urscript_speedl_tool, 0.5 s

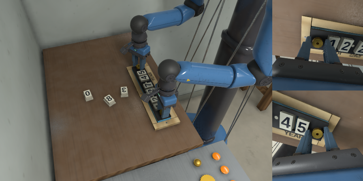R 12 731 819, 0 100 0, -77 0 64, 33. L 107 729 540, 0 100 0, -31 0 95, 34. Base. Camera 782, 0 75 67, 100 0 0

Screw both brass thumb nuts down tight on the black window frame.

speedl(in_tool([-0.001, 0.000, -0.001, 0.00, 0.00, -2.07]), a=5) # right
rq_move(165) # right
speedl(in_tool([0.000, 0.000, 0.000, 0.00, 0.00, -2.06]), a=5) # left
rq_move(165) # left
set_base([0.000, 0.000, 0.000])
